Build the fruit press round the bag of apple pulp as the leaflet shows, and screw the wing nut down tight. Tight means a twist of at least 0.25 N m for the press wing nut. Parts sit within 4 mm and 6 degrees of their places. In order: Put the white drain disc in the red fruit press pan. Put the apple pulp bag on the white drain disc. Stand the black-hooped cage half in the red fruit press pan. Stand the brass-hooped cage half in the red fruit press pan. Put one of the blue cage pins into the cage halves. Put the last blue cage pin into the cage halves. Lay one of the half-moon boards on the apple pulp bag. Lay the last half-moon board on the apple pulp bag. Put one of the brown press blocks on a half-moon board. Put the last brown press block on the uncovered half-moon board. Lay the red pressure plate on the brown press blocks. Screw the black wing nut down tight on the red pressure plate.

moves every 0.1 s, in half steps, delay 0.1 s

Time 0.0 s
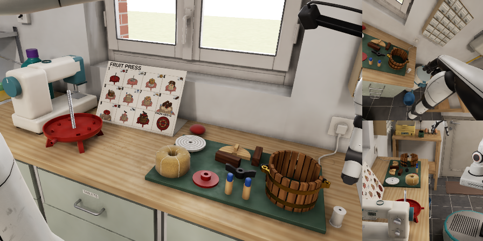C525 R578555344501600499570500571137t521485675i530648677m506649678r482650673l460647646e462499281

hold
Ri499500500m500497500
Ri497500500m500473498r500485502l500497502
Ri494500500m501438479r501441491l502469509
Ri493500499m502426446r502418458l509424494
Rm503449441r503434425l510416453
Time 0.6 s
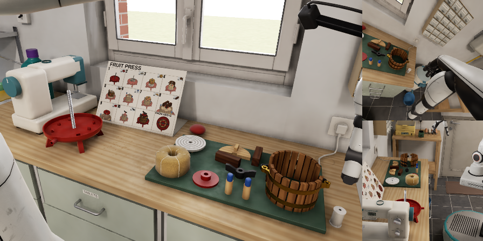C525 R578555344501600499570500571117t521484675i525648677m506596663r483603668l462622654e462499281

Rm502481461r502473443l505453435
R500500500r501495475l502490452
Rm500499491l500501485
Rr501500497l501500497
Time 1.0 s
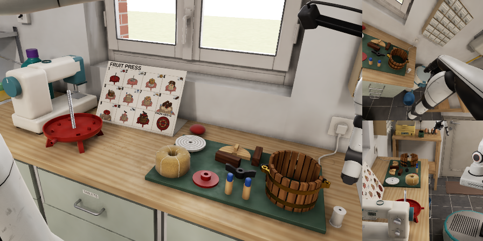C525 R578555344501600499570500571098t521484675i522643678m509562611r485556601l470555588e462499281

R493508515502494501500r501500497l501500497
R483524539503484502500t500501501i500504499r500500497l501500497
R475540562504476505500t500501500i500505498r500500497l500500498
R469546575504472505500i500504499
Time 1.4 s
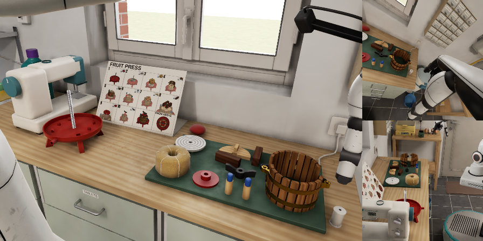C525 R575559350499600501564500577098t521485675i522646677m509562606r486556597l470555586e465498281

R468548581506468506500r500501498
R468548581506468506500t500502501i500495502r500501498
R468550581507468507500t500500501i500499500
R468548581507468507500
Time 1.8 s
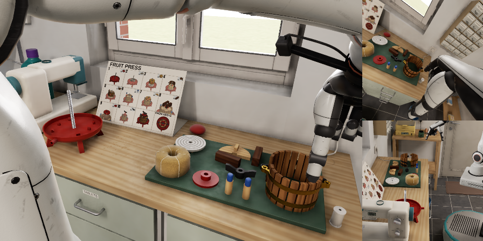C525 R568570367495600502544501590096t521486676i522645677m509562606r486557594l470555585e474497284

R468548581505470508500
R468548581505470508500t500503501i500497501
R467550583506468509500t500501500i500500501
R468550581506470509500t500499500
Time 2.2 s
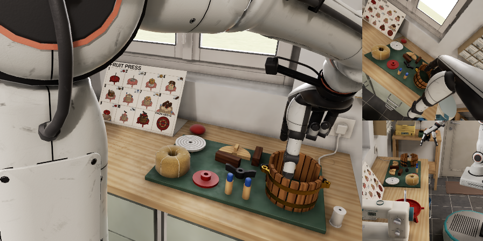C525 R561580386489599501522501598095t522488676i522645677m509562606r486557594l470555585e486498293

R468550581505470508500
R467548583505468508500t500501500i500499500
R467548583505468508500t500501501i500501500
R468550581504470509500
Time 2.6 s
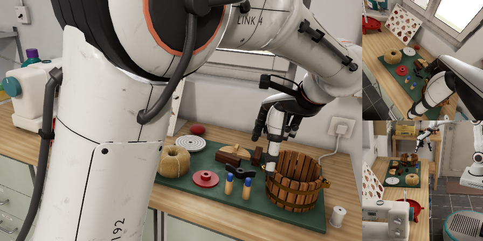C525 R554591404483598499497500600094t522487676i522643678m509562606r486557594l470555585e499503307

R467550583502470508500
R467548583502470508500t500502501i500498501
R467548583502470508500t500501500i500499500
R468550581502470508500
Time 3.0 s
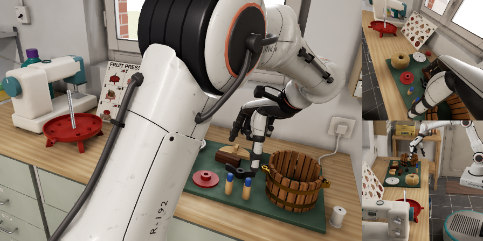C525 R546602422477597493474500596095t522488676i522644678m509562606r486557594l470555585e510513325

R467546579503472507500i500503499
R470542571501474506500
R478532554501480506500
R487522536502486504500
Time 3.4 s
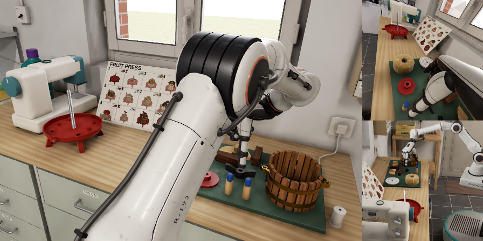C525 R540612439475596487453500588092t522489676i522642678m509562606r486557594l470555585e517528341

R493510519
R497502505502498501500
hold
hold
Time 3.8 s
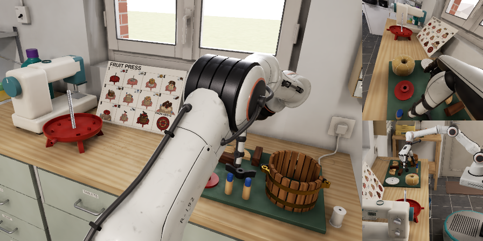C525 R538615443474596486449499586093t522488676i522642678m509562606r486557594l470555585e518532344

R499498497
hold
B501504500
B505513500
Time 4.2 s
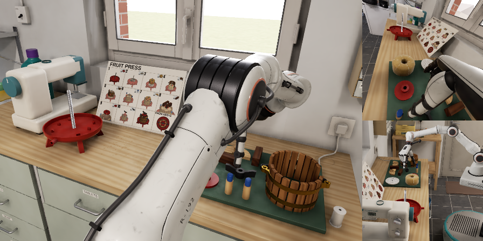C525 R538615443474596487449498586093t522488676i522642678m509562606r486557594l470555585e517532344

B510526500
B514539500
B517548499
B519554499
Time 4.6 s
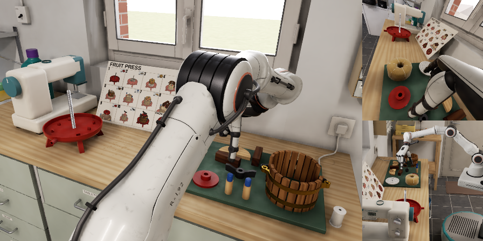C525 R532615455474596487449498586093t522488676i522642678m509562606r486557594l470555585e510532359

B520556500
B519555500
B518552500
B516545499
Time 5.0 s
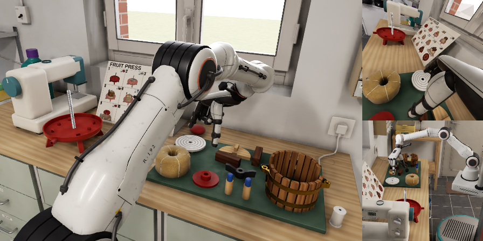C525 R521615478474596487449498586093t522488676i522642678m509562606r486557594l470555585e499532382

B512533500
B507521500
B503509500
hold
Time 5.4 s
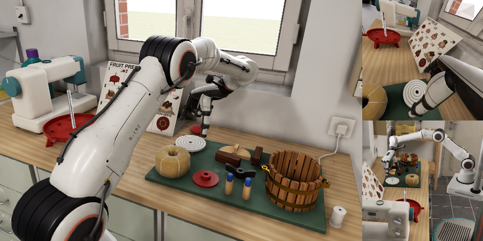C525 R515615491474596486449499586093t522488676i522642678m509562606r486557594l470555585e494532392

hold
hold
hold
hold
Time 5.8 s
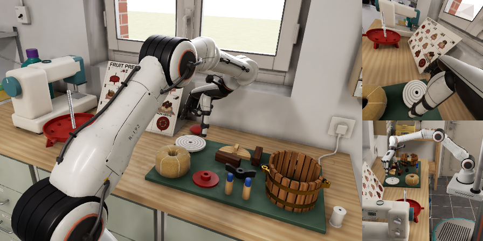C525 R515615491474596487449498586093t522488676i522642678m509562606r486557594l470555585e495532392

hold
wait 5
R499496494
hold
hold
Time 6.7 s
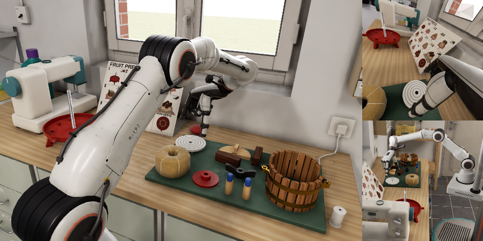C525 R515615490474596487449498586093t522488676i522642678m509562606r486557594l470555585e494531391

hold
hold
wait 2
R501520498
R502542501
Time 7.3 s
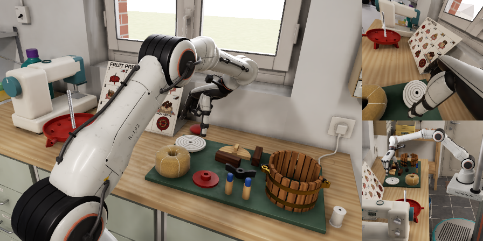C525 R515616491474596487449498586093t522488676i522642678m509562606r486557594l470555585e495532392

R501560503
R501562503
R501556503
R502542501
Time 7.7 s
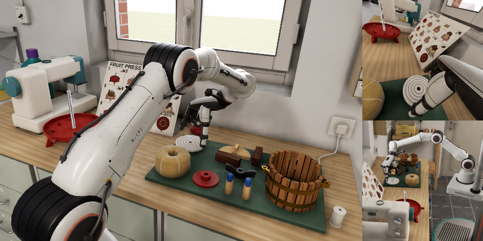C525 R515630492474595486449498586093t522488676i522642678m509562606r486557594l470555585e497537395

R501532498
R499526497
R499514497
hold
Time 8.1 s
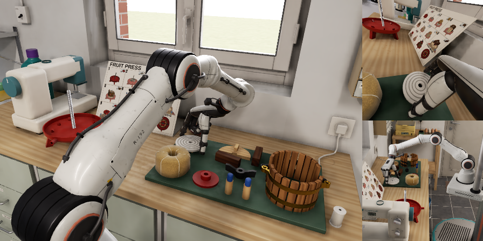C525 R515636492474595486449498586094t522488676i522642678m509562606r486557594l470555585e498540396

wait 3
R499500497
Rt499500500
hold
hold
R501502498
hold
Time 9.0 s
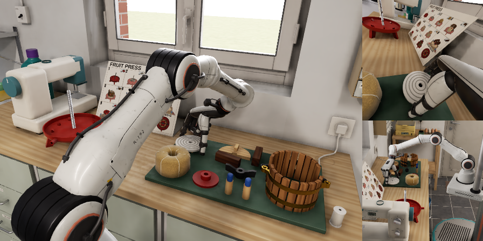C525 R515636492474596486449499586094t522487676i522642678m509562606r486557594l470555585e497540396

Rt499501499
Rt499502500
hold
R499500497t499505501
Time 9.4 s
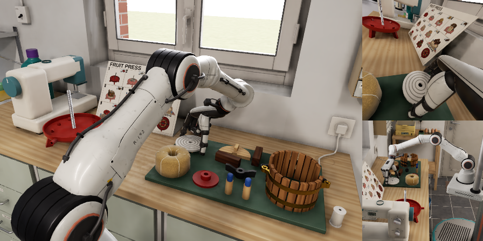C525 R516636492474596486449499586094t522487675i522642678m509562606r486557594l470555585e497540396

R499496497500500500500
R499494497502500501500
R499492497t499509502i499498500
R500492496t500508501
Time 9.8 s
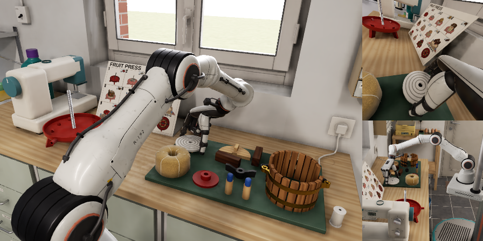C525 R516636492474596486449499586089t521491676i522642678m509562606r486557594l470555585e497539396

R499492497t500505500i500499499
Rt500502501i500502500m500500499
Rt500512502i500492502m500500496r500500496l500501497
Rt501523503i501482503m500499495l501500496
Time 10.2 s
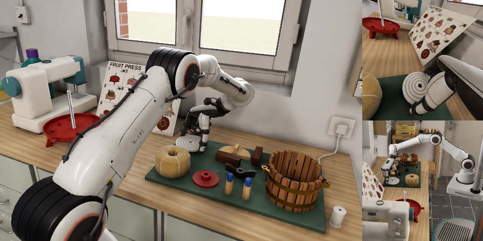C525 R516635492474596486449499586082t521497677i521638679m509562605r486557594l470555585e497539396

Rt501523501i501477503m500500495r500500496l501501496
Rt501523501m500500495r500500496l501501496
Ri500481503m501500496r500500496l501501496
Rt501527502i500484502m501500496r500501496l501501497
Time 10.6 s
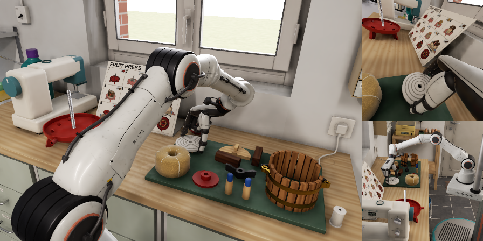C525 R515634492474596487449498586080t521496677i522632681m509562598r486557588l470557579e497539396

Rm500500496r499501496l500501497
Rm500500496r499501496l500501497
Rm500500496r499501496l500501497
R497484498
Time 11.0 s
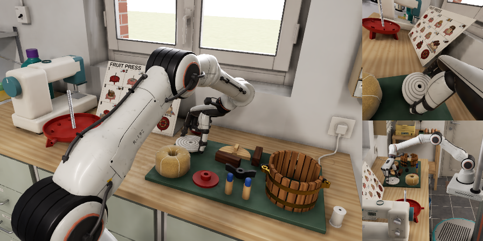C525 R516634492474596487449498586080t521496677i522633680m509562593r486558583l470558575e497539396

R494456499t501527502m500501497r500502498l500501498
R471438501500504500500
R437438503500508500500m500502498r500502499
R410446505500510500500
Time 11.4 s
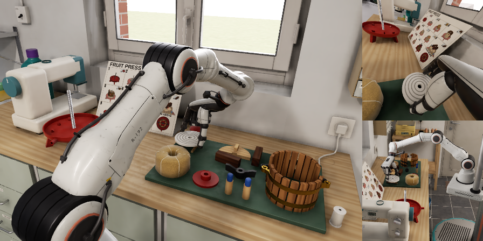C525 R511626492473596487451498587080t521496677i522632680m509563589r486560580l469559573e492531393

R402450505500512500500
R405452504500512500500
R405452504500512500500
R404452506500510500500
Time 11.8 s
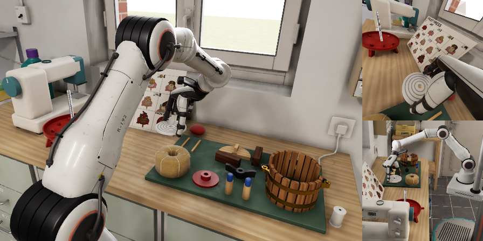C525 R490615494473596490459498591081t521496677i522632681m509564588r486560580l469559572e479518386

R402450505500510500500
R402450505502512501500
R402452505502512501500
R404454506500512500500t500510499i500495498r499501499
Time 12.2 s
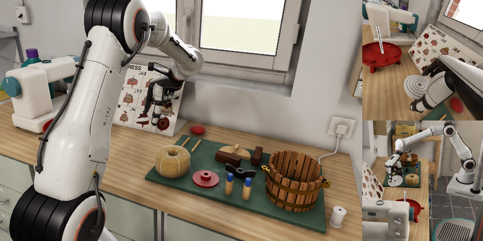C525 R468605496472596492468498595048t522519679i522613683m509564588r486560580l469559572e468510379

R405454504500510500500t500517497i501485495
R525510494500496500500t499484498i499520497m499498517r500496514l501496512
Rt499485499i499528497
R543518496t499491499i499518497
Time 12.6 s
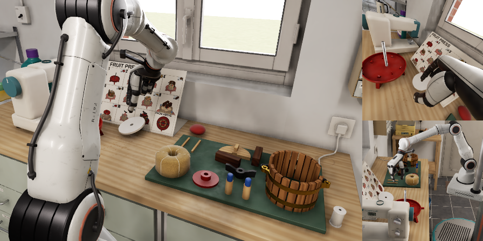C525 R463603497474596492470499596050t521519677i522620681m509561599r486557588l470556580e467510378

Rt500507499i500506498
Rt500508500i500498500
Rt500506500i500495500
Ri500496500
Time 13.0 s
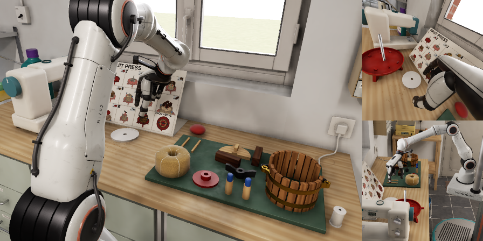C525 R463603497472596492470499595053t521522677i521629678m508562605r486557594l470555584e467510378

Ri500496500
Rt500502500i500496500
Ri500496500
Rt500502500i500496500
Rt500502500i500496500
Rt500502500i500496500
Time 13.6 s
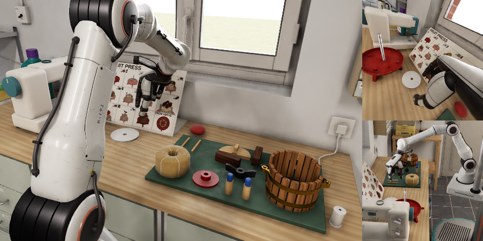C525 R464603497472596492470499595043t521526677i521618678m508562605r486557594l470555584e467510378

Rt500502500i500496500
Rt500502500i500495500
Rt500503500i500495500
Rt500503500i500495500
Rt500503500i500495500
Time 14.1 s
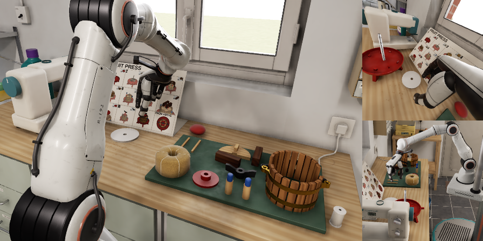C525 R464603497472596492470499595036t521529677i522612678m508562605r486557594l470555584e467510378

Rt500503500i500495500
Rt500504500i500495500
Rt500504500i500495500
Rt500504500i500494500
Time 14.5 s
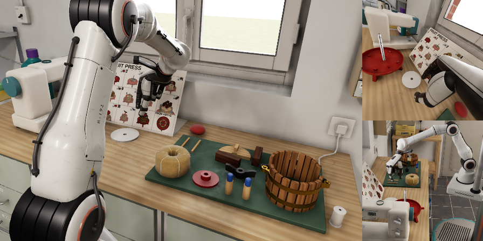C525 R464603497472596492470499595029t521534677i522606678m508562605r486557594l470555584e467510378

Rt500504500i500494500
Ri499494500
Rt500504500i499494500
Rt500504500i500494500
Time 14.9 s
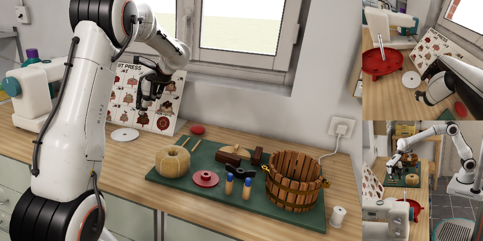C525 R464603497472596492470499595022t521538677i521599678m508562605r486557594l470555584e467510378

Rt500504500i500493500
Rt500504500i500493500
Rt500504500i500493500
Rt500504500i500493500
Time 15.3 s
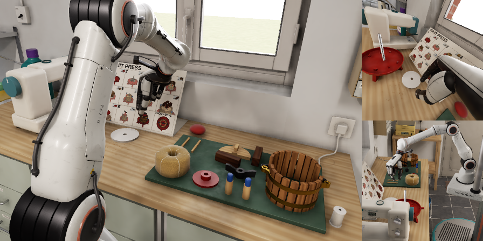C525 R464603497472596492470499595012t522543677i522591679m508562605r486557594l470555584e467510378

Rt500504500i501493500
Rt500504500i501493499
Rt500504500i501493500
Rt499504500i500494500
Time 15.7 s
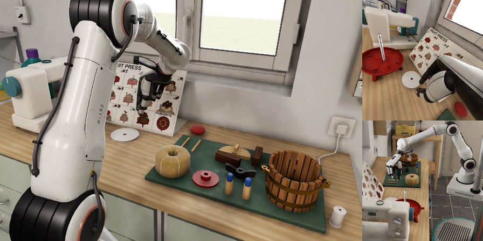C525 R464603497472596492470499595002t522548677i523582679m508562605r486557594l470555584e467510378

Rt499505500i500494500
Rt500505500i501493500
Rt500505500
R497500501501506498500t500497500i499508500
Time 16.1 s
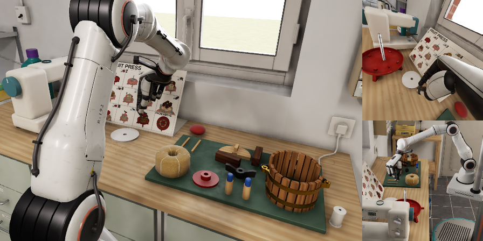C525 R464603497472596492470499595000t521554677i524574679m508562605r486557594l470555584e467510378

R488508511503516495500t500490500i497516501
R479514518504526490500t500485500i497518500
R476518523504532486500t500486500i499514499
R477516526505532484500
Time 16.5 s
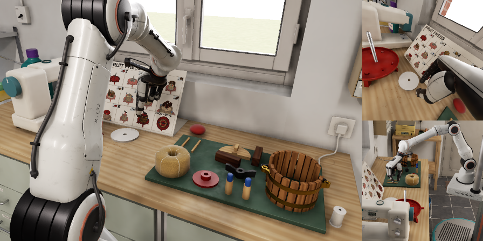C525 R460606501477597498487498599016t521540677i522592678m508562606r486557594l470555584e463508376

R477516526505532484500
R478514524506530487500
R478512519506526487500
R482510517505522489500
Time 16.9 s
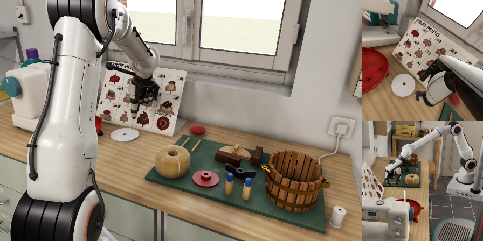C525 R457610508486599505509496600022t521536677i522596678m508562606r486557594l470555584e458508376

R482510517505520489500
R485510516504520490500
R483512515504520490500
R483512515504520490500
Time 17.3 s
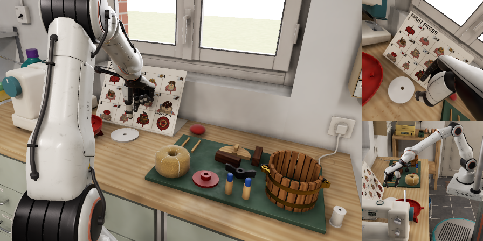C525 R453613512493599509523493597022t521536677i522596678m508562606r486557594l470555584e454509379

R482514517505524489500
R485516516503526488500
R484522518506524487500
R483532523507518488500
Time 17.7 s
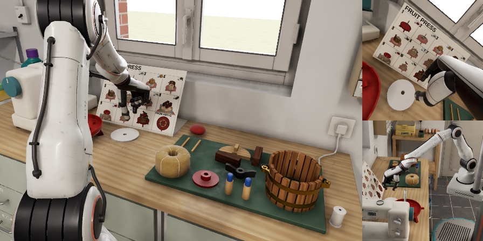C525 R450616516502599512540488591022t521536677i522596678m508562606r486557594l470555584e449512384

R483546520509512489500
R486558515511506490500
R489560510511502493500
R493554507510500495500
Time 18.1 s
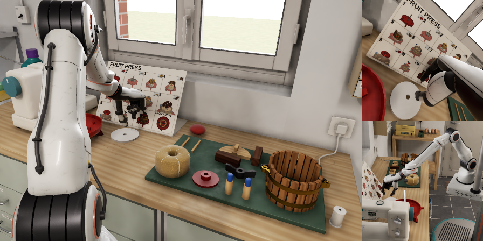C525 R447628521509598518544479587022t521536677i522596678m508562606r486557594l470555584e445518391

R493540503509500496500
R496520500
hold
R501496498500500500500
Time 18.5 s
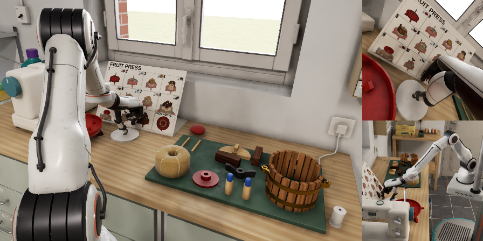C525 R446634522511597522543475587022t521536677i522596678m508562606r486557594l470555584e444520393

hold
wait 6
R504498498
hold
hold
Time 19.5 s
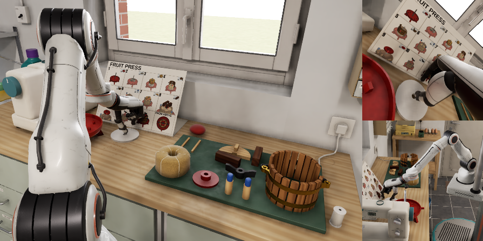C525 R447634522511597522544475587022t521536677i522596678m508562606r486557594l470555584e444520393

hold
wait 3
R497500498
R492506497
R492510497
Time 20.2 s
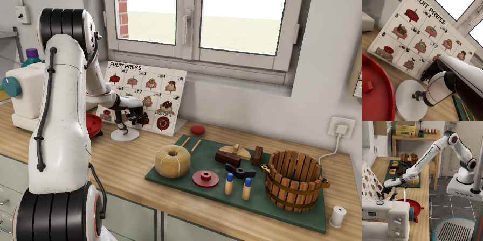C525 R446635522511597522543476587022t521536677i522596678m508562606r486557594l470555584e443521394

hold
hold
R501502498t501499500
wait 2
R500502486500502500500
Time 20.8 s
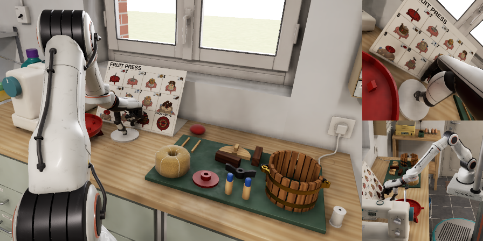C525 R445635522511597522543476587022t521536676i522596678m508562606r486557594l470555584e443521394

R496502465500506500500
R494500449500510500500t501497500
R492500441500512500500t501496501
R492502441500510500500
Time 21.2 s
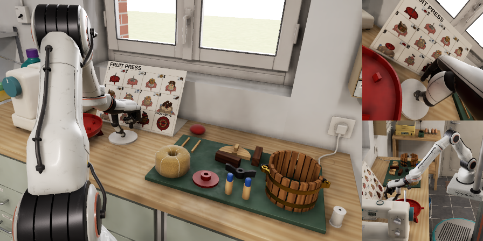C525 R444635513512597521549476584021t522537676i522596678m508562606r486557594l470555584e442517389

R492502441498510499500t500497501
R493502439498512499500
R493502439498512499500t499496500
R493502439498510499500
